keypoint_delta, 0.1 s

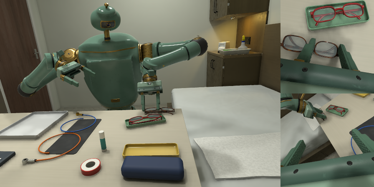R -275 154 821, 83 44 -34, -44 16 -88, 110. L 24 291 733, -5 80 -60, -98 6 17, 54. Camera 318, -2 29 96, 100 8 0

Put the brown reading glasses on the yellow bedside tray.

R500500500 L500491497504499500495500501
